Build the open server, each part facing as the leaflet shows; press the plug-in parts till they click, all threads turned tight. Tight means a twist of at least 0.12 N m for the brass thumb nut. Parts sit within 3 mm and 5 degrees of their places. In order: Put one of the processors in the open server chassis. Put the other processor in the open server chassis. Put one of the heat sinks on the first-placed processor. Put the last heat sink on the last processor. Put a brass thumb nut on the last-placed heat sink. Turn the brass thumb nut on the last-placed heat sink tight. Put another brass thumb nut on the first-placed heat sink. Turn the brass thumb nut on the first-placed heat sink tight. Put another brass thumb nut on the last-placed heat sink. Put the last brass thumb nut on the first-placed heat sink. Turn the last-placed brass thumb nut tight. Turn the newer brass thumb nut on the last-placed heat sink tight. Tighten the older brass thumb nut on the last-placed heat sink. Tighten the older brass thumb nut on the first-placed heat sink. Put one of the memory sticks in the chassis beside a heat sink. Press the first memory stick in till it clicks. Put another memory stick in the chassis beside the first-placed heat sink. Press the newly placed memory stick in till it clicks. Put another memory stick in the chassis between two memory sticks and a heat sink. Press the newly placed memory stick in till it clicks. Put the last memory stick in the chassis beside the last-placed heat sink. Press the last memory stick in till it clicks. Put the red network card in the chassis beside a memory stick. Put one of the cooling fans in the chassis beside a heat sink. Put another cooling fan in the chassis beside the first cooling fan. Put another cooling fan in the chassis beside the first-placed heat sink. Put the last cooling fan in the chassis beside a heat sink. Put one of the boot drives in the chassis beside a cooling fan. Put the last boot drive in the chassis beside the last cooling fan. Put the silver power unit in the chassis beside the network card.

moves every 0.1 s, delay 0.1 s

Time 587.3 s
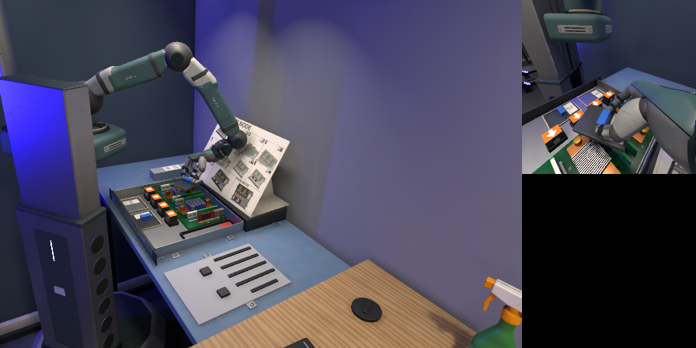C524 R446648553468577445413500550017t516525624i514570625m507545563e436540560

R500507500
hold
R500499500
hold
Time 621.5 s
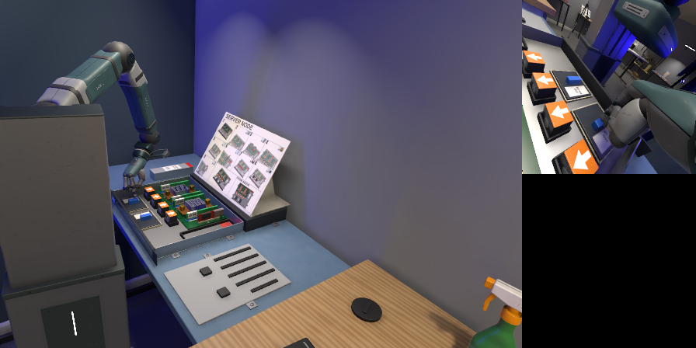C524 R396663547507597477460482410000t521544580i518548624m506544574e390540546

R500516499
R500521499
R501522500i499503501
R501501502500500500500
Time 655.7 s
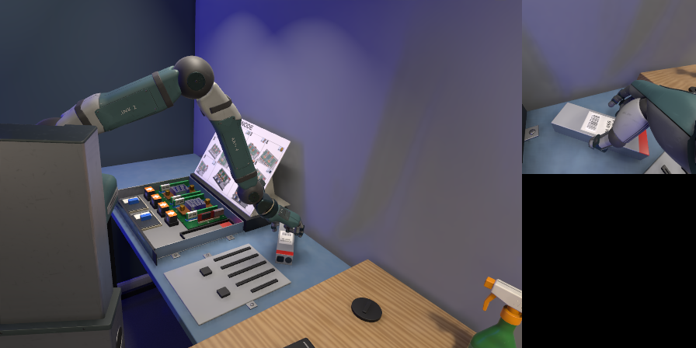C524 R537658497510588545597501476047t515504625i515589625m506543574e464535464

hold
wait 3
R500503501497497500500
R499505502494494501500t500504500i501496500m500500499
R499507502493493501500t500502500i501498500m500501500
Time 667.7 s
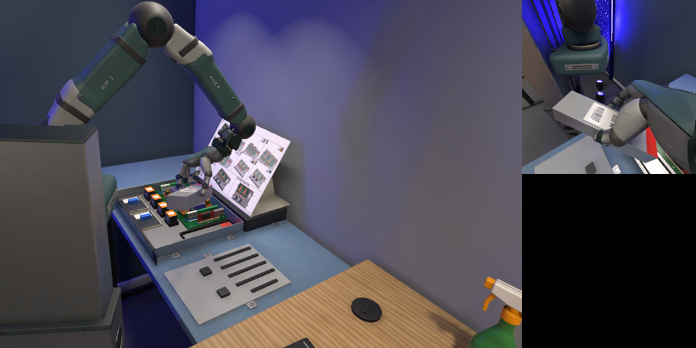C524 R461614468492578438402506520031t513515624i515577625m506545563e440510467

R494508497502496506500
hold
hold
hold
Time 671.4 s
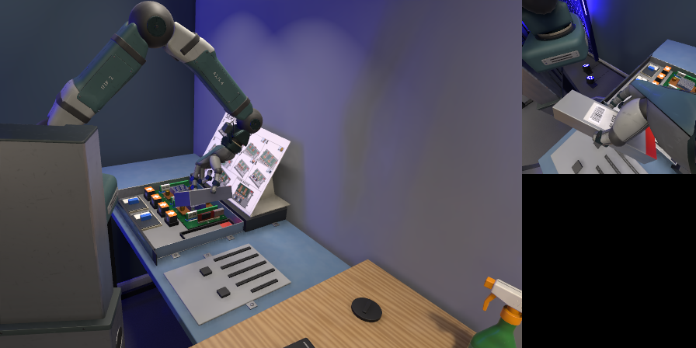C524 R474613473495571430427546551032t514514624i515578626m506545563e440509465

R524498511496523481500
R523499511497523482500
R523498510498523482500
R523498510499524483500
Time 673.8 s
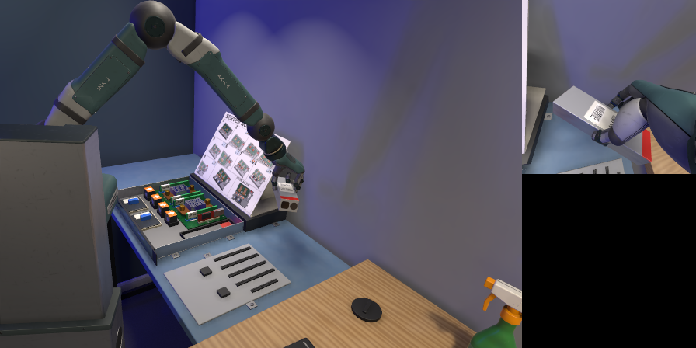C524 R533622496497597525600503500032t516514625i515578626m506545563e445511458

R512551503512511495500
R508553502508508496500
R504553501505505498500
R502552500503503498500
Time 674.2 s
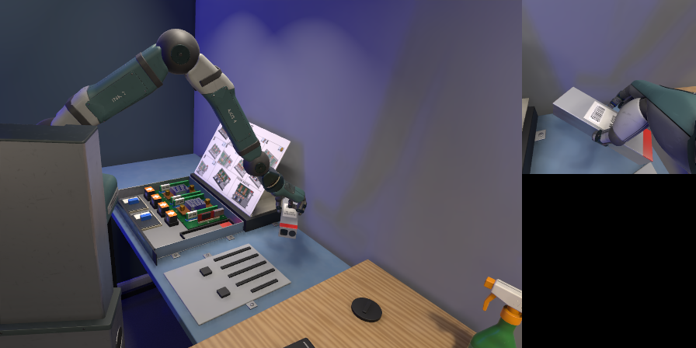C524 R538648498506592538599499486032t515514625i515578626m506545563e458526462

R501546500
R500537499501501499500
R499520499
hold
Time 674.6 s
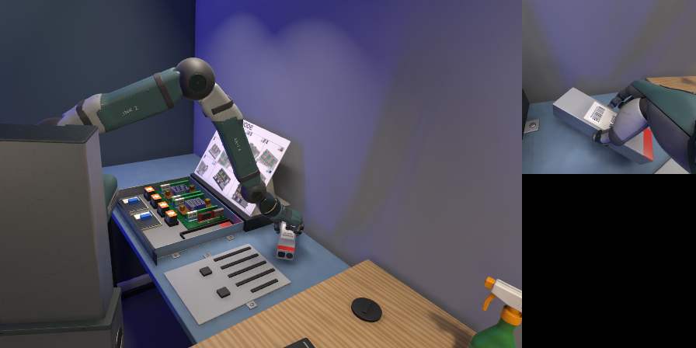C524 R538661498508591540599498485032t515514625i515577626m506545563e465538465

R500497499
hold
hold
hold
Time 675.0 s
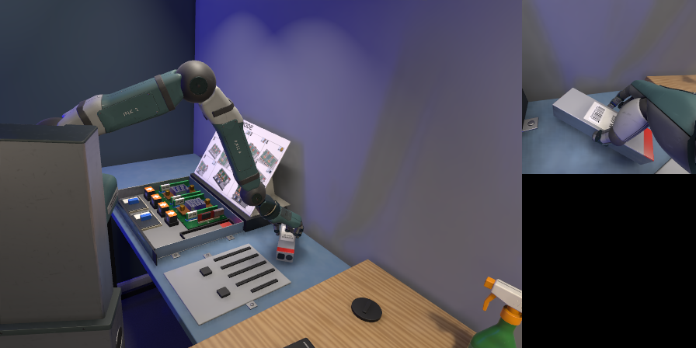C524 R538661498508591540599498485032t515514625i515577626m506545563e465538465

hold
hold
hold
R500498500497498501500
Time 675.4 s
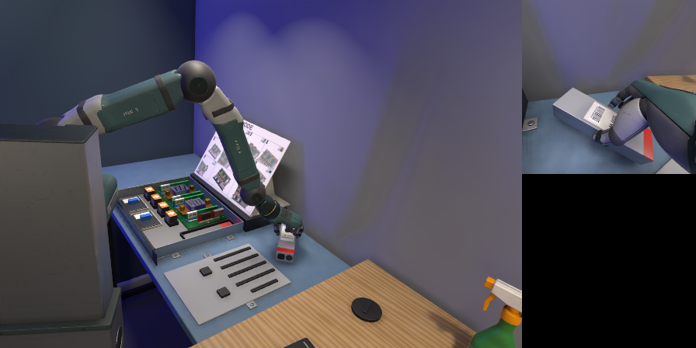C524 R538661498508592539599498485032t515514625i515577626m506545563e465538465

R500498501495495501500
R500498501494494501500
R500499501495495501500
R499499501497497501500
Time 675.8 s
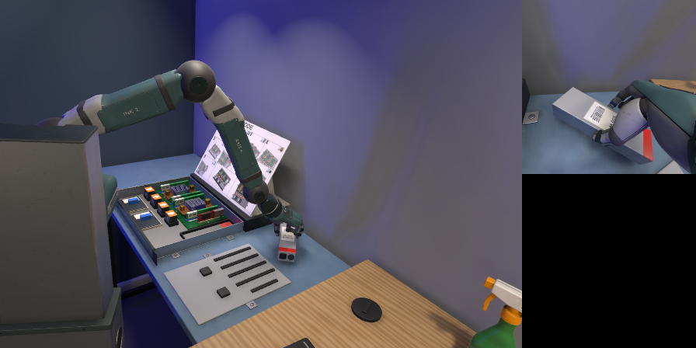C524 R538662499503594533600499493032t515514625i515577626m506545563e465538465

R499500500
R500502500
R500504499
R500505499
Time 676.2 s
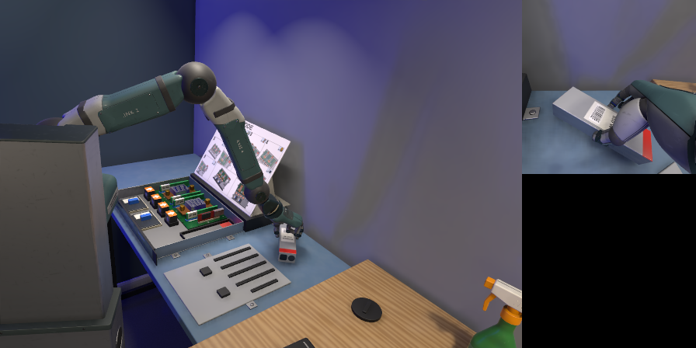C524 R538664499503595532600500493032t515514625i515577626m506545563e465539465

R499505499
hold
hold
hold
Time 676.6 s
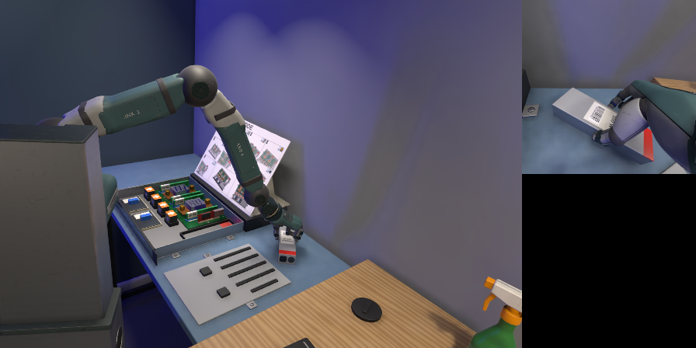C524 R538665498503595532600499493032t515514625i515577625m506545563e466541465

R500501500t501513498i501487498
Rt500504500i500496500
Rt500499500i500502500
Rt500497500i500504500
Rt500496500i500505500
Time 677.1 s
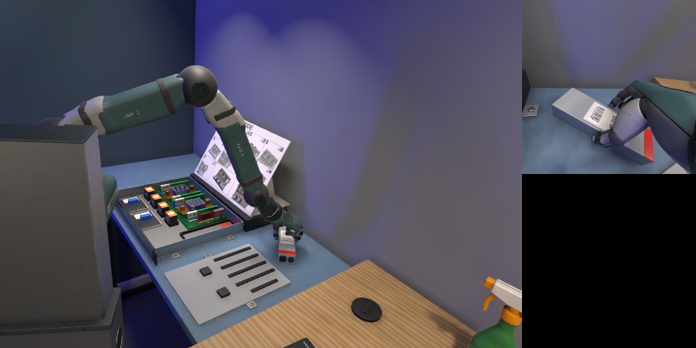C524 R538665499503595532600499493036t515511625i515579625m506545563e466541465

Rt500490500i500511500m500499505
Rt500493500i500509500m500500506
Rt500497500m500500506
R500499500i500501500m500500506
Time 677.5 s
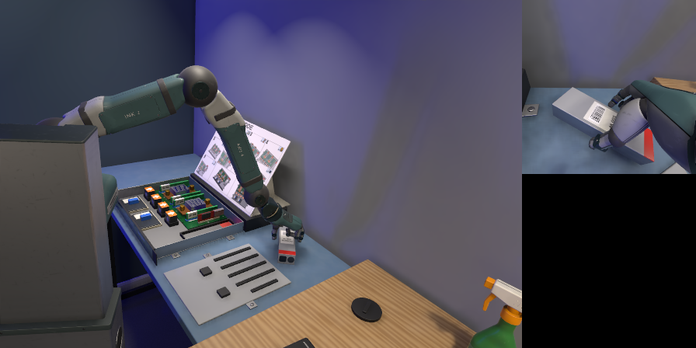C524 R538665498503595532600499493048t515504625i515589626m506544570e466541465

R500493500m500499505
R500487500
R500484500
R500484500
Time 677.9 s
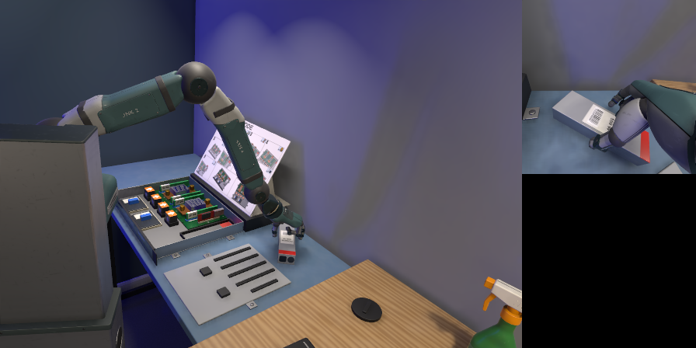C524 R538660498503595532600499493047t515504625i515589626m506543574e465537465

R500490500
hold
hold
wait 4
R499506498i500499500
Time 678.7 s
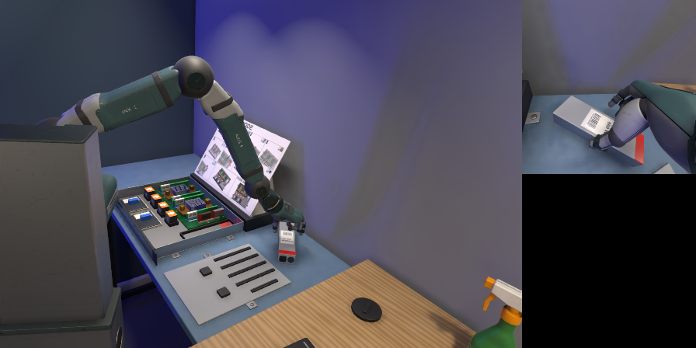C524 R538658498503595532600499493047t515504625i515589626m506543574e464536464

R498511496499500500500t501505500i501494500m500500499
R498508497t501500500i500499500m500500501
R500502499t500506500i500493500m500500499
Rt500500499i500502500m500500501
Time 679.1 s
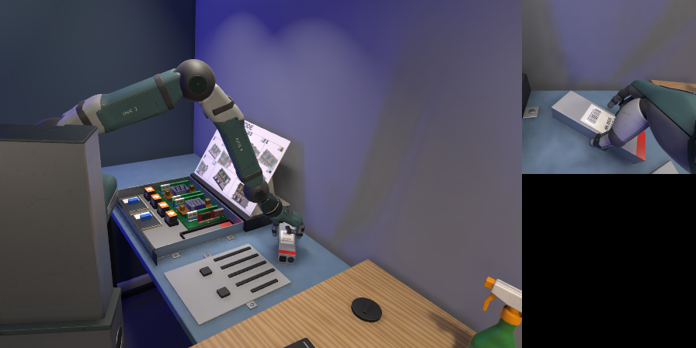C524 R538661497503595532600500493040t515508625i515584626m506543574e465537464

hold
Rt500498500
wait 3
R500503500
R500507500
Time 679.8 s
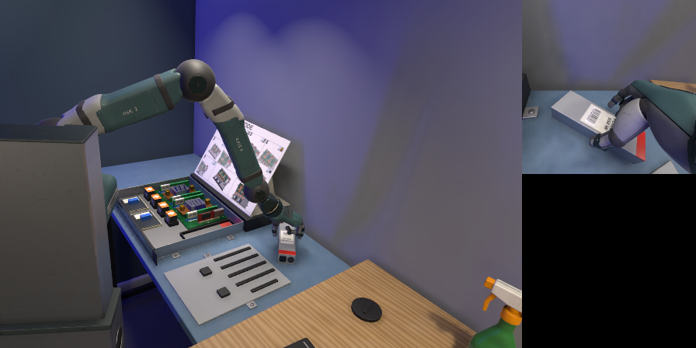C524 R538662497503595532600500493044t515506625i515587626m506543574e465538464

R500510500
R499510500
R500506500
hold
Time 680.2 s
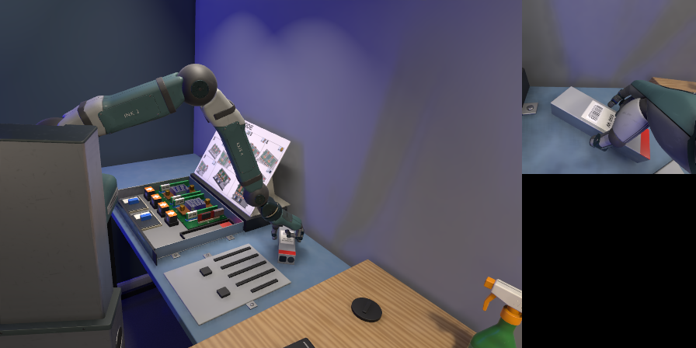C524 R538666497503595532600500493044t515506625i515587626m506543574e466541465

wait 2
Rt500504500i500496500
hold
Rt500504500i500496500
Rt500503500i500496500
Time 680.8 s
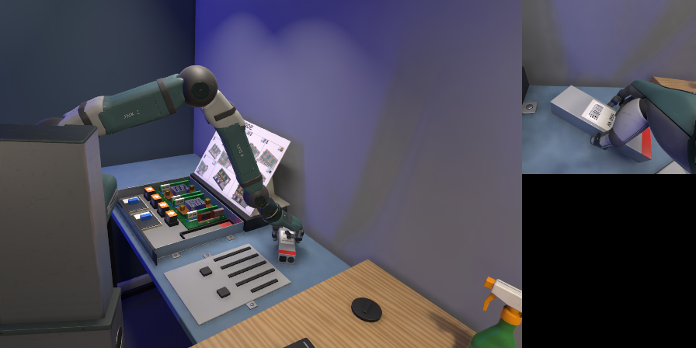C524 R538666497503595532600500493038t515510625i515583626m506543574e466541465

Rt500503500i500495500
Rt500503500i500495500
Rt500503500i500495500
Rt500503500i499500500
Ri500496500
Rt501508499i501491499m500500497
Rt501513498i501485497
Rt501513498m500500497
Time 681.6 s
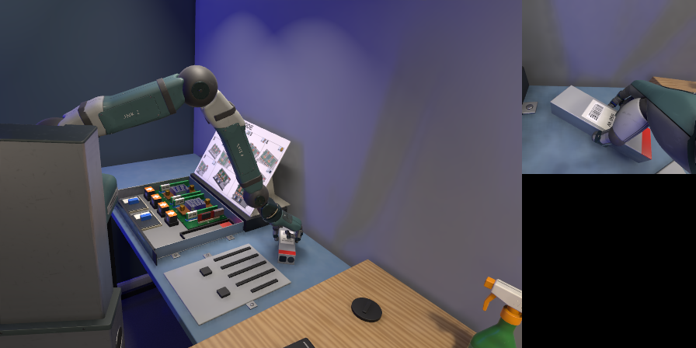C524 R538666497503595532600500493032t515514624i515578625m506543572e466541465

R499500499502502500500t501515498i502484497m500500497
R499500498506506500500i502484498m500500497
R498500498509510499500m500500497
R498500498511511499500m500500497
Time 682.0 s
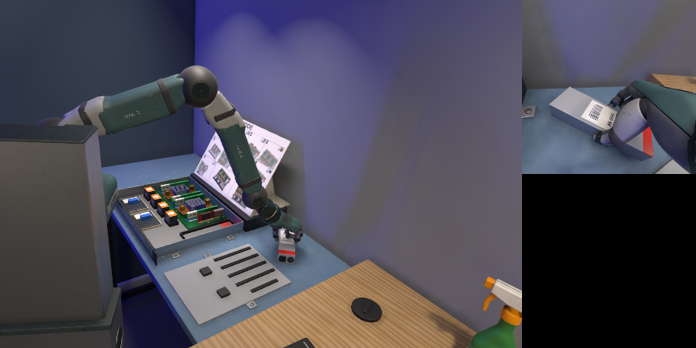C524 R538666497506592538599500485031t513514624i516578626m506543569e466541465

R498500497512511498500
R499501497513511497500t505514498m500500497
R499501497513511497500
R499501496514511496500
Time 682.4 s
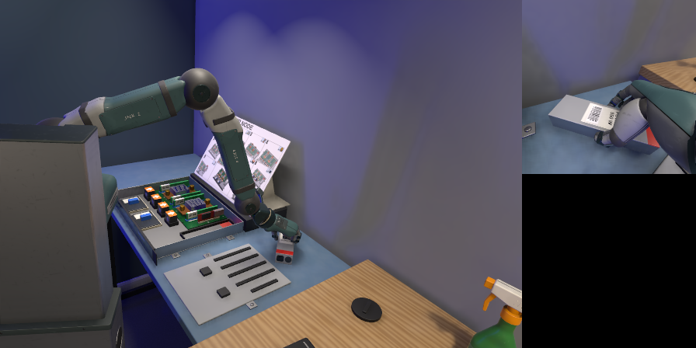C524 R537666498517584552595500470031t511515624i516578626m506543565e467543465

R499501496513510495500t507514499m500501498
R499501496512508495500
R500501496509506496500
Rt508515499i500484497m500501499
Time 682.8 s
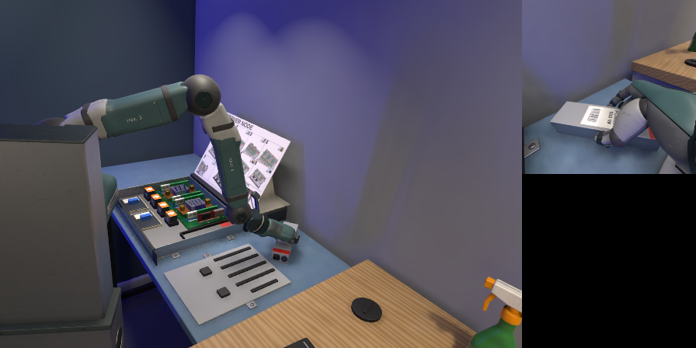C524 R537666498528572563591500459032t512514624i516577626m506544563e468547465

hold
R501500497501501500500
hold
hold
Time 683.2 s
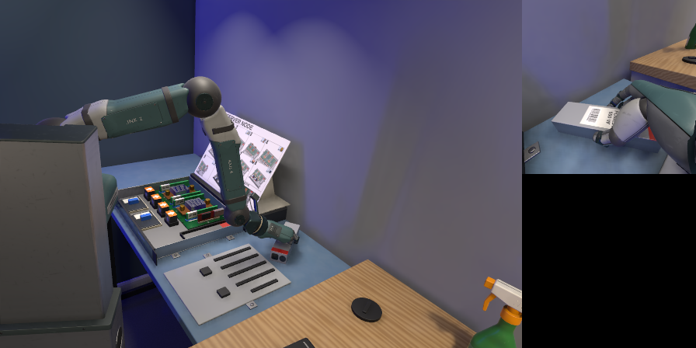C524 R537666497529571564591500458032t514514624i515577626m506545562e469547465

Rt506524496i502477495m500500501
R500499499t506531493i503470492
R500497500
R500493500t506533492i504469491
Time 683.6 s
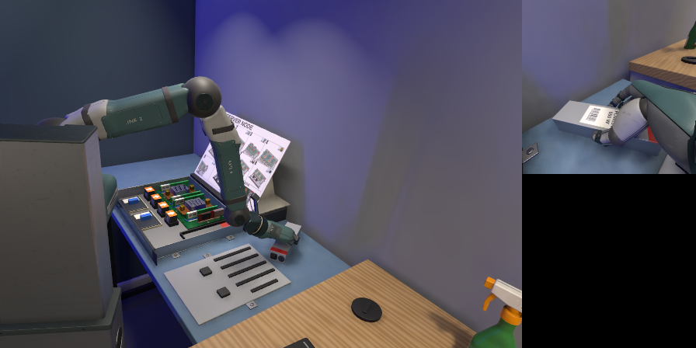C524 R537666497529572563591500458032t515514624i514577625m506545563e469547465

R500480500t505533492
R500464500500500500500
R498449500499499500500
R497443499498499501500
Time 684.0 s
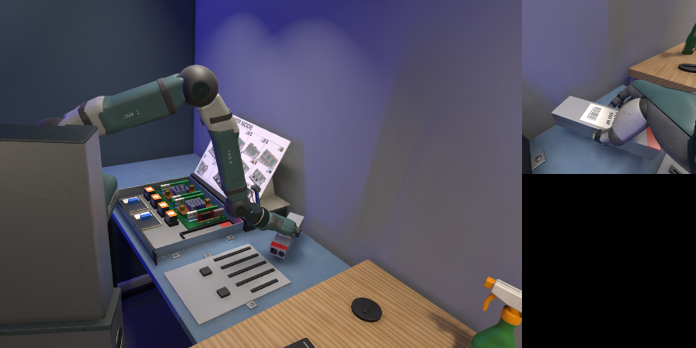C524 R537653496529572563591500458031t516514625i515577625m506545563e464535463

R497441499497498501500
R496441500496497501500
R494441500494496502500
R493441499492495503500
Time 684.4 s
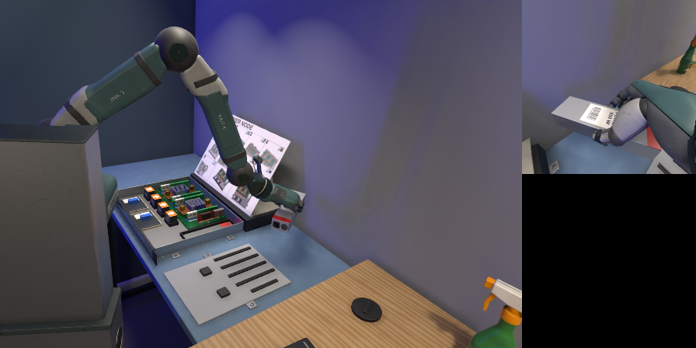C524 R535629496525577559592499462031t516514625i515577625m506545563e451516459

R490442497489492505500
R488443496486490506500t503532492
R484448496483486507500
R482455495480482509500
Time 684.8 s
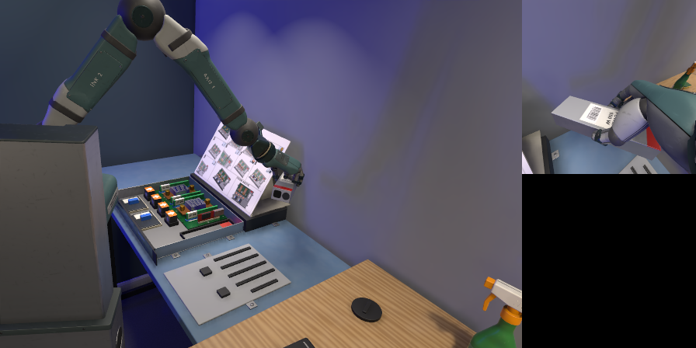C524 R530606494510589545597502476031t516514625i515577626m506545563e434502453

R481465495479480510500
R481475495480479511500
R481486495482478511500
R481492495483477511500
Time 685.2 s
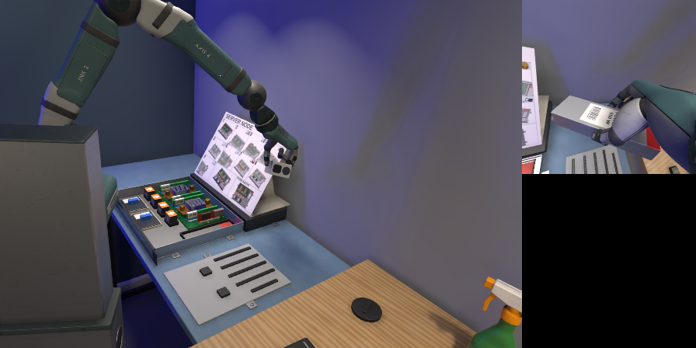C524 R520596490485597517599515504031t516514625i515577626m506545563e427498452

R480496495484477512500
R480498495485476512500t501532492i504468491
R480500495487476512500
R480500495488475513500
